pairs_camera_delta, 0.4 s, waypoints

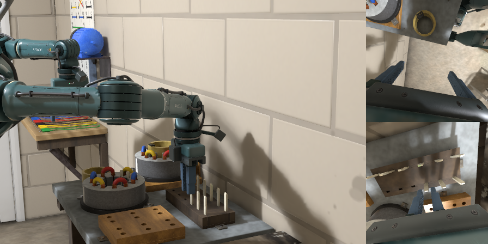R 14 167 1393, 2 98 20, 41 17 -90, 20. L -351 -21 1736, 3 98 21, -92 11 -38, 110. Base. Camera 1367, -2 -98 -20

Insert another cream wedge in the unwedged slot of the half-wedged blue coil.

R: position x=+0 y=+1 z=+0 rotation rx=+0.0 ry=+0.0 rz=+0.0 grip=-20 | L: position x=+0 y=+0 z=+0 | base forward=+0 left=+0 turn_left=+0.0
